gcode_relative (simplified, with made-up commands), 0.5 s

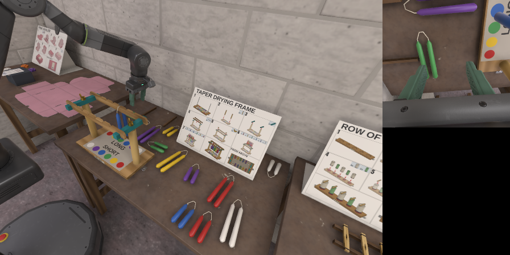R 625 -178 187, -1 19 -98, -100 0 1, 59. Base. Camera 82 -803 649, 69 39 -61, 54 -84 8

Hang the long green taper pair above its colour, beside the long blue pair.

G91 G1 X60.0 Y20.1 Z-105.0 A12.5 B-0.1 C-0.2 S58.6
